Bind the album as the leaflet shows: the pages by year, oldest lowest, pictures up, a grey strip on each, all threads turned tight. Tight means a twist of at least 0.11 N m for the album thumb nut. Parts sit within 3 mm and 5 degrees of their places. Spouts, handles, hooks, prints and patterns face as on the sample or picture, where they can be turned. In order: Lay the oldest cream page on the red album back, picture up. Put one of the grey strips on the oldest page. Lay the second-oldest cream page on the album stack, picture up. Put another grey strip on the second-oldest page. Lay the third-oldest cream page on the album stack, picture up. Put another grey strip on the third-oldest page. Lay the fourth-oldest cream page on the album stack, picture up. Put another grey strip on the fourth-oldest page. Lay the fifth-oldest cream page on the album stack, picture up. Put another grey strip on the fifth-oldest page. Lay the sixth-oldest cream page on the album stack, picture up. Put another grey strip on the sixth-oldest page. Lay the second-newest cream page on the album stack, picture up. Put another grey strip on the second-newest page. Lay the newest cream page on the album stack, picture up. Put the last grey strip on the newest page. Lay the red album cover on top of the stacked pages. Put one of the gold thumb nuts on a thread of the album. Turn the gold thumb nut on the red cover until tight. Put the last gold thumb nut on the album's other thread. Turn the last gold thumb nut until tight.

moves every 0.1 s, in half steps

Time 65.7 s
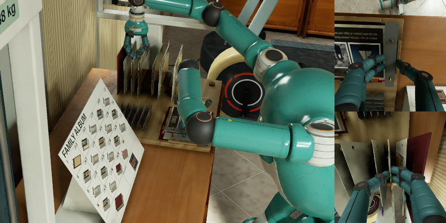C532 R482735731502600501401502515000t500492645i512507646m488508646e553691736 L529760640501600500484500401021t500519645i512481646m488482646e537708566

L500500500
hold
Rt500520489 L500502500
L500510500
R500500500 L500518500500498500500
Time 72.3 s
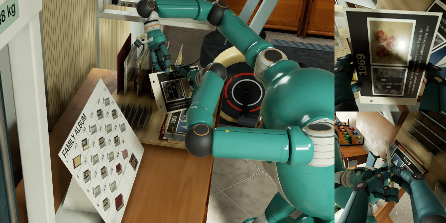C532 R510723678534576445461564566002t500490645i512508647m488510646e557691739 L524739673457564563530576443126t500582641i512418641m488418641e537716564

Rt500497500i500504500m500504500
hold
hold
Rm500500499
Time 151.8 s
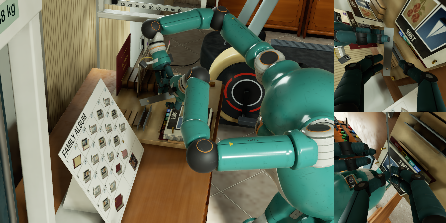C532 R515741673534577446460564566000t500493644i512507646m488506646e559697742 L511736654460567562537574444034t500527645i512476646m488476646e538716546

R502500499499502498500 L485498500506508508500t500499500i500499500m500499500
hold
hold
hold
hold
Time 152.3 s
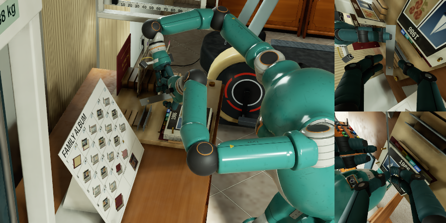C532 R516741673534576445461565566000t500493644i512507646m488506646e560697742 L509736654460564565533577445033t500526645i512476646m488476646e538717544

L494508511498500496500
L487516521495500494500
L485522526493500494500
L485522526
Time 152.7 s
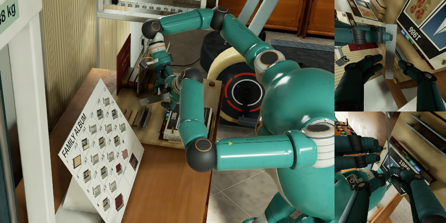C532 R516741673534576445461565566000t500493644i512507646m488506646e560697742 L507738657461567563535574443033t500526645i512476646m488476646e537717549

L489520520499500498500
L492514512
L496508506
hold
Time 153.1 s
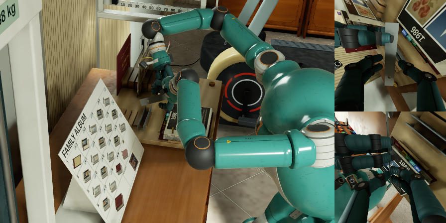C532 R516741673534576445461565566000t500493644i512507646m488506646e560697742 L505742661462568563536573442033t500526645i512476646m488476646e537719552

hold
Lt500496500i500504500m500504500
Lt500495500
Lt500495500i500505500m500505500
Lt500495500i500505500m500504500
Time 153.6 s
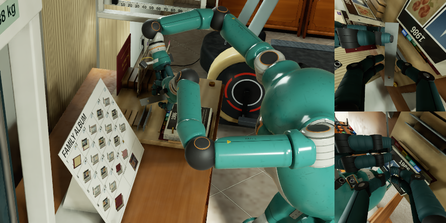C532 R516741673534576445461565566000t500493644i512507646m488506646e560697742 L505742661462568563536573442025t500522645i512479646m488479646e537719552

Lt500496500i500504500m500504500
Lt500498500i500501500m500501500
Lt500495498i500503499m500503499
hold
Lt500494498i500505499m500505499
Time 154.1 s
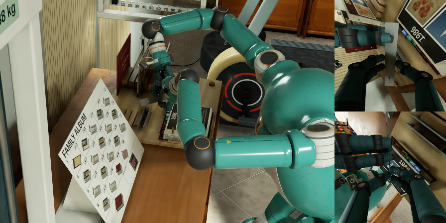C532 R516741673534576445461565566000t500493644i512507646m488506646e560697742 L505742661462568563536573442021t500519645i512481647m488481646e537719552

hold
hold
Rt500510495i500491496m500491496
Rt500499500i500499500m500499500
Rt500499500i500501500m500501500
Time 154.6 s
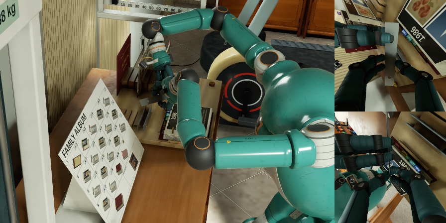C532 R516741673534576445461565566000t500492645i512507646m488507646e560697742 L505742661462568563536573442020t500519645i512481647m488482647e537719552

Rt500498500i500503500m500503500
Rt500497500i500504500m500504500
Rt500497500i500504500m500504500
hold
Rt500498500i500503500m500503500
Rt500498500
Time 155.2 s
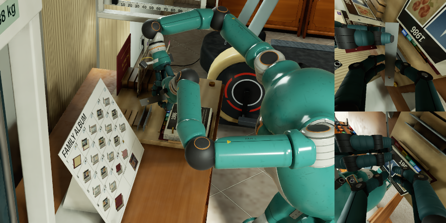C532 R516741673534576445461565566008t500487645i512512647m488512646e560697742 L505742661462568563536573442020t500519645i512481647m488482647e537719552

Rt500498501
R496492506
R488478518501498502500
R481466530502494505500t500499500 L502500499497502499500
R475458542508484512500 L509500496493506499500
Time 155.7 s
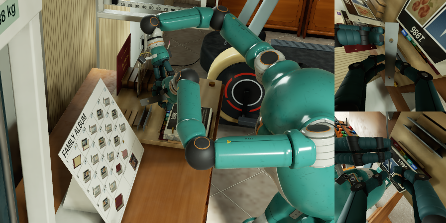C532 R514738675534577446460564566011t500485646i512514647m488514646e559696742 L505742661462568563536573442020t500519645i512481647m488482647e537719552

R470454551512476517500 L516500491486512498500
R466454552513474520500 L522500486480516496500
R467454554514472522500t500503499i500498499m500498499 L527500481476518495500
R467456554514470522500t500510496i500493497m500493497e480482480 L530502480474520496500
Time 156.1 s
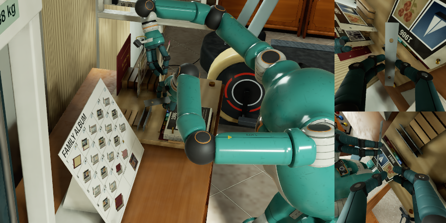C532 R506727688531586460439551561011t500485645i512513646m488513646e555695739 L510742657471577556530563429020t500519645i512481647m488482647e537714553

R467460554514470522500t500504498i500497499m500497499 L532500479472522495500
R467470554515470519500t500509496i500492497m500493497 L532502479472522495500
R469482558515470519500t500496503i500502502m500502502e494476487 L532504479472524495500
R470492560516470521500t500502500i500499500m500499500e504474494 L530506478471524493500
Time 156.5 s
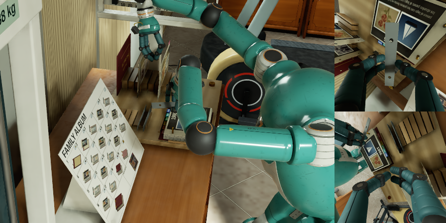C532 R499720701526594476420534549000t500493643i512507644m488508644e552690735 L517743653482589543519546413020t500519645i512481647m488482647e537707555

R470498561514472522500t500495503i500504502m500504502e506482499 L528508479471522493500
R470504561513470520500e507492501 L526512480472522495500
R470504561516470521500 L523512479472522495500
R471506559516470521500m500501501 L522514475472522495500
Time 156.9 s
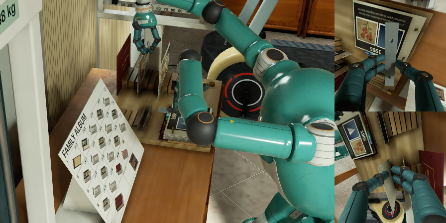C532 R493721715514599491407517532006t500489645i512511646m488511646e553688735 L523745647492597525505525403020t500519645i512481647m488482647e537703560

R472510554513472520500t500499500 L520516476472522495500
R476522548512478517500 L518516477473520494500
R484528533508484512500 L517520479476518495500
R492532517 L514528483479516498500
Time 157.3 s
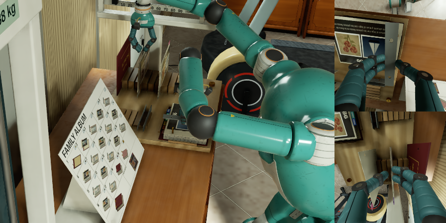C532 R488725725503600500401503516007t500488645i512511646m488512647e556689737 L527749642498600506490506401020t500519645i512481647m488482647e538702565

R498524505501498502500 L509528490487510499500
R500512500 L503526497
L500518500
L500510500
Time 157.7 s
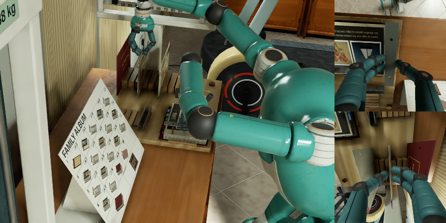C532 R487728726503600501401503515007t500488645i512511646m488512647e556690738 L528754640499600500485500401020t500519645i512481647m488482647e537704566

hold
hold
hold
hold
R500510500 L499504498503502497500
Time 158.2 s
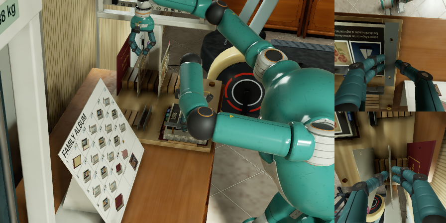C532 R487728726503600501401502515007t500488645i512511646m488512647e556690738 L529755640499600500485500401020t500519645i512481647m488482647e537704566

R502522499503500501500 L499510498505502496500
R502528499 L500510500505500498500
R500526500 L500508500
R501522502 L500508500500500500500t500496499i500505498m500505498
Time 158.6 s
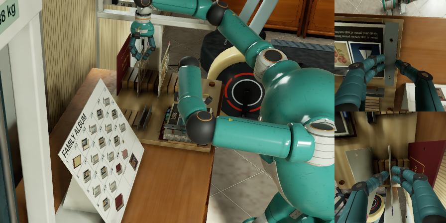C532 R488734726502600502401502515007t500488645i512511646m488512647e557691739 L528757640501600503485503401020t500519645i512481647m488482647e537706565

R501518502 L500510500e500498500
R500510500 L500510500
R500504500t500504500i500497500m500495500 L500508500
Rt500505500i500496500 L500508500
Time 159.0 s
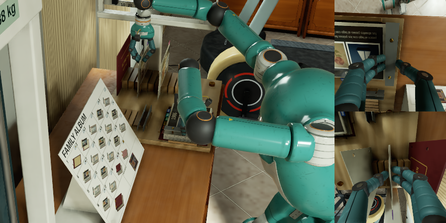C532 R488736726502600502401502515006t500488645i512511646m488511647e558692740 L528759640501600503485503401020t500520646i512482646m488482646e537706565

Ri500496500m500494500 L502510499
Rt500499500i500495500m500499499
Rt500508496i500495498m500493497 L500502500
Rt500517491i500489494m500487493
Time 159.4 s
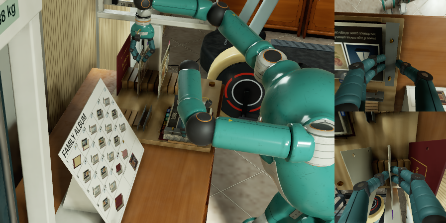C532 R488736726502600502401502515000t500490645i512507647m488508647e558692740 L529760640501600503485503401020t500520646i512482646m488482646e537707564

Rt500524486i500485491m500482491
Rt500522487
Rt500521488
hold
Ri500485493 L500502500
R502496499 L499504503
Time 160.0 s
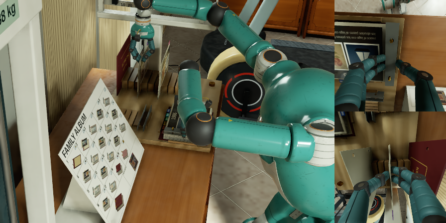C532 R488736726502600502401502515000t500492644i512507646m488507646e558692740 L529760640501600503485503401020t500520646i512482646m488483646e537707564

R502482499 Lt500494498m500503499
R500464500 Lt500496498i500503499m500502499
R499446498 Lt500499500i500501500m500501500
R500438489 Lt500501500i500499500m500499500
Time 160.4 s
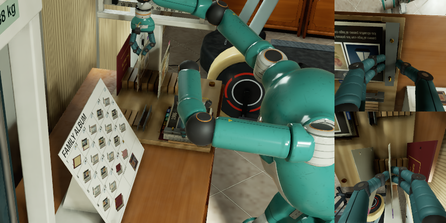C532 R488727726502600502401502515000t500492644i512507646m488507646e557690739 L528760640501600503485503401022t500520646i512482646m488482646e537707565

R495450459 L500498500t500502500i500498500m500498500
R490470428e473484473 L500494500t500501500i500499500m500499500
R487486407 L499480498t500501500i500499500m500499500
R487494398 L502462499t500506500i500494500m500494500
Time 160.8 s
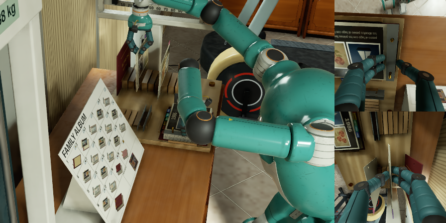C532 R486721712502600502401502515000t500492644i512507646m488507646e551687733 L528758640501600503485503401024t500522646i512481646m488481646e537706565

R488498394 L502450505504496500500t500514500i500485500m500485500
R487498396 L502450510512492501500t500521500i500478500m500478500
R486500395 L504458514515488504500t500525500i500474500m500474500
R486500395 L507472516517486503500t500527500i500472500m500472500
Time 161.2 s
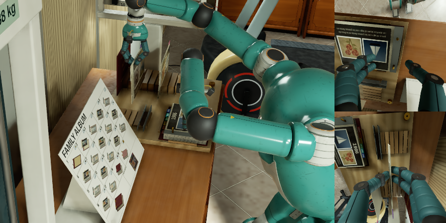C532 R482721687502600502401502515000t500492644i512507646m488507646e542687724 L529748643498599511491511401074t500547646i512455647m488456647e537702563

R486500395497500499500 L508478518519486503500t500528499i500472500m500472500
R491500401497504497500e465486441 L506478519519486503500t500526498i500476499m500473498
R506500436493512490500e487480466 L506478517520486504500t500524494i500473493m500473493
R522500477488522483500e500492496 L506480519520486504500t500522490i500476489m500476489
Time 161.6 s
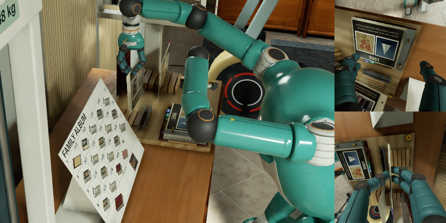C532 R482721669507600499403507521000t500492644i512507646m488507646e535685713 L530743647493597525501525403126t500579643i512422644m488421644e537702560

R529504502487528480500e509504516 L506482519519486503500t500516491i500483490
R532504512487528480500 L505480520519486503500m500492494
R534504513487528480500 L502482519520486504500t500505496
R534504513487528482500 L504484518520486504500t500501499
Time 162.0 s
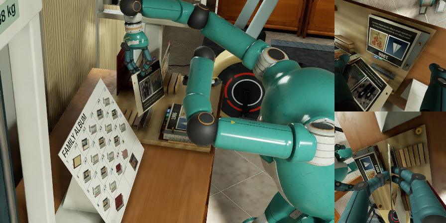C532 R489722671519597486411524540000t500492644i512507646m488507646e537686717 L531739652487592538510539408126t500592635i512410636m488410636e537703558

R534502513487528482500 L504484518517486503500
R534504513487528480500 L500486520517486503500t500499500
R534504513487526480500 L500488520519486503500e500502489
R534504511487526480500 L499490518520486504500
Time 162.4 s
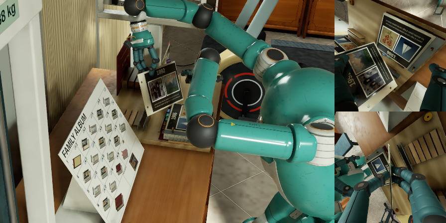C532 R497723673528592471426540554000t500492644i512507646m488507646e542689725 L531736656481586548519551416126t500591635i512410636m488410636e537703556

R534504511487528480500 L497490519520486504500
R534504513487528480500 L497492519519486503500
R534504513487528480500 L496494520517484503500
R534502513487526480500 L496494520518484505500
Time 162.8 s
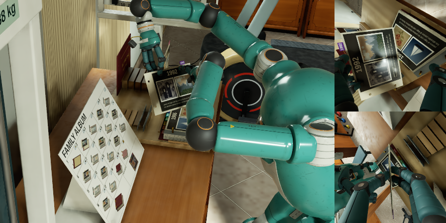C532 R505724675533583456446555563000t500492644i512507646m488507646e549691733 L530734661472578556526563427126t500591635i512409636m488410636e537705556

R529502511488522483500 L496494520520486504500
R524504509492520486500 L496494520520486504500
R518502505493514490500 L495496518517486503500
R511502504496508491500 L497496517517488503500
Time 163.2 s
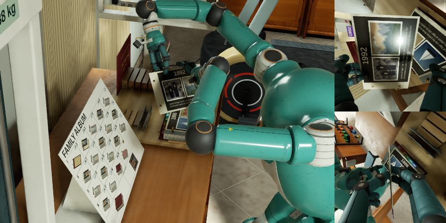C532 R509724677534577446460564566000t500492644i512507646m488507646e556691738 L529732665463569563531573439126t500591635i512409636m488410636e537709557

R505500502 L498496514514490502500
R502500499499502498500 L496498511510492502500
R500500500
hold
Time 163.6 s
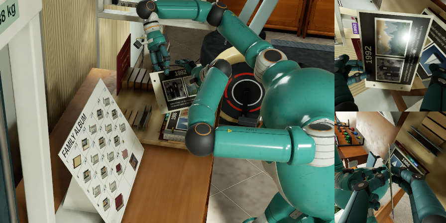C532 R510724677534576445461565566000t500492644i512507646m488507646e557692739 L528732667460564565533577445126t500591635i512409636m488410636e537711558

hold
hold
L494508507498502501500
L487516515494504501500
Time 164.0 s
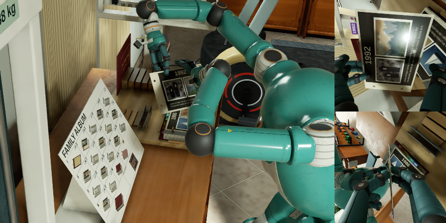C532 R510724677534576445461564566000t500492644i512507646m488507646e557692739 L528733667460564565532576444126t500591635i512409636m488410636e537712558

L484520518494504501500
L484520518496502500500
L489518516
Rt500520489i500484492 L492512512
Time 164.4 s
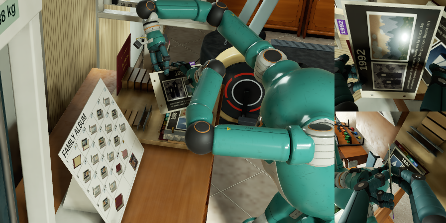C532 R510724677534576445461564566000t500492644i512507646m488507646e557692739 L525737671461567563531574441126t500591635i512409636m488410636e537713562

L496506506
L499502503
hold
Lt500497502i500504503m500503503
Lt500490508i500512508m500511508
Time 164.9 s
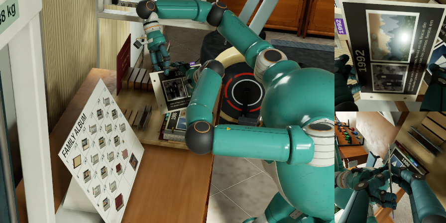C532 R510724677534576445461564566000t500492644i512507646m488507646e557692739 L524738672461567563531574441126t500591635i512410636m488410636e537713562

Lt500490507i500512508m500512508
Lt500490506i500507504m500506504
Lt500498501i500501500
Lt500493503i500504501m500505502
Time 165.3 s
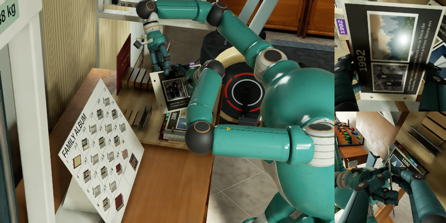C532 R510724677534576445461564566000t500492644i512507646m488507646e557692739 L524738672461567564531574441126t500584640i512417641m488417642e537713562

Lt500487505i500510504m500511504
Lt500483507i500513506m500514506
hold
Li500512505m500513505
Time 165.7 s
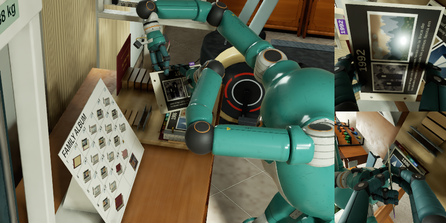C532 R510724677534576445461564566000t500492644i512507645m488507646e557692739 L524738672461567564531575441126t500583641i512418642m488418642e537713562

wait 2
Rt500511495i500492496m500490496
Rt500501500i500499500m500499500
Rt500499500i500501500m500501500
Rt500497500i500503500m500502500
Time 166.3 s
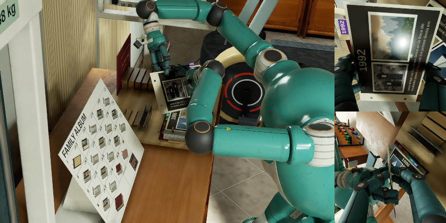C532 R510724677534576445461564566002t500490645i512508646m488509647e557692739 L524738672461567564531574441126t500583641i512419642m488419642e537713562

Rt500497499i500504499m500503499 L500500500
hold
Ri500502500
Rt500499500m500503500
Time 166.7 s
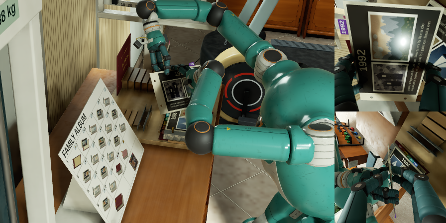C532 R510724677534576445461565566007t500488644i512511645m488511646e557692739 L524738672461567563531574441126t500583641i512419642m488419642e537713562

R498494505t500496501i500504501m500505500
R491480515t500495501i500505501
R483468525501498502500
R473464534502494505500
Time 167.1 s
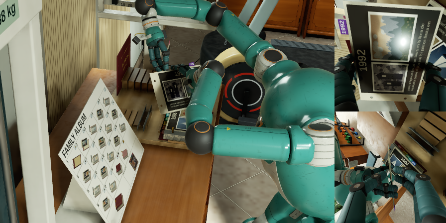C532 R508720680534577446461564566016t500483645i512515646m488516646e556691738 L524738672461567563531574441126t500583641i512419642m488419642e537713562

R469480529506488508500 L502500499499498498500
R469512518508480514500 L504502498498494495500
R470536507513474518500t500505500i500496500m500496500 L507502497493488490500
R471542504513474520500 L510504498491482484500
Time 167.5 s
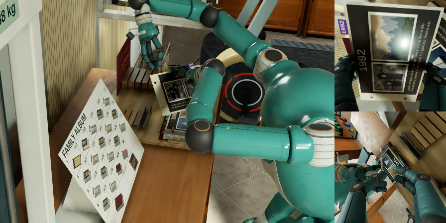C532 R501721685533583455446556563016t500483645i512516646m488516646e550691734 L525738671461570560537572441126t500583641i512419642m488419642e537712564

R469540505513474520500i500496500m500496500 L512504497489480481500
R469542505513472520500t500503499 L514506498488476479500
R470542502513472520500t500509496i500493497m500493497 L514506496486474478500
R471542504512474521500t500503499i500498499m500498499 L514506496486474478500
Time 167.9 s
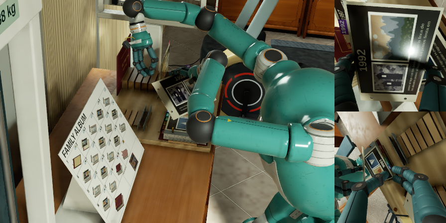C532 R495730686529591470427541554004t500490644i512511646m488511646e545693730 L528740670463580547557559443126t500583641i512419642m488419642e538709571

R476542504512474521500t500507497i500494498m500494498 L514508496488474477500
R481542502513474520500t500510495i500492497m500492497e497500497 L511510495488474477500e508484532
R488542497513476518500t500498501i500502501m500502501 L509510496486476478500
R494542496510480517500t500492504i500505503m500505503 L508512494486476478500
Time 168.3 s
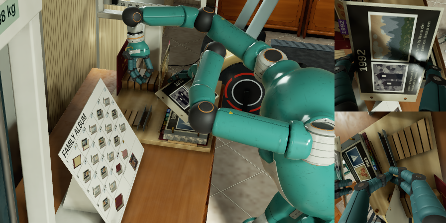C532 R490739687521596482414526543000t500497641i512506644m488506644e544694730 L530742669469589533574545450126t500583641i512419642m488419642e539706579

R500544496509480516500 L508516494488474477500
R505542496510482513500 L506516493486474478500
R508540494509482511500i500501500 L503518492486474478500
R510540493509482511500 L502522490486474478500
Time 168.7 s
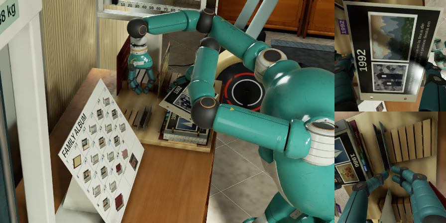C532 R490748686512599492406514531005t500488645i512511647m488511647e546696731 L532745667480596519589526463126t500583641i512419642m488419642e541706585

R510538493508484512500 L500522491487476480500
R510538493508484512500 L500522491487476480500
R508534494507486510500 L501524493489478481500
R506524495505490506500 L499530494491482484500
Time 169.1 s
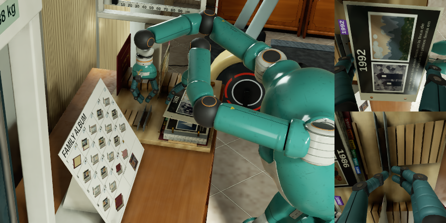C532 R493757685505600499402505519006t500488645i512511646m488511647e547698733 L533750665493600506597508479126t500583641i512419642m488419642e543708589

R505514498503494503500 L500532496493488490500
R502506499 L501528497
L499518498
L500508500
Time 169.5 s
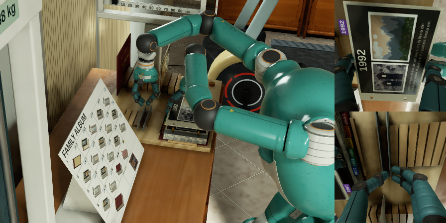C532 R493759685502600502401502515006t500488645i512511646m488511647e547698733 L533757664499600502599501486126t500583641i512419642m488419642e543712590

hold
hold
hold
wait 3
R500514500 L498502501501500497500
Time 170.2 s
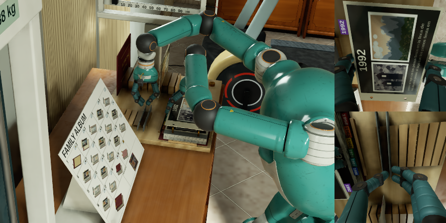C532 R493759685502600501401502515006t500488645i512511646m488511647e547698733 L533757664499600503599501486126t500583641i512419642m488419642e543712590

R498528501501500502500 L498506501503500497500
R498532501 L500510500
R499526498 L500512500
R499516498 L500512500
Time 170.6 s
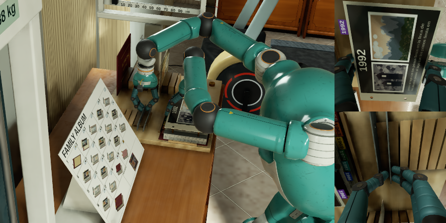C532 R493765685502600502401501515006t500488645i512511646m488511647e547700733 L533759664501600504599500486126t500583641i512419642m488419642e543714590

Rt500504500i500496500m500495500 L500510500
Rt500504500i500495500 L500508500
Rt500505500m500494500 L500508500
Rt500501500i500499500m500498499 L500508500
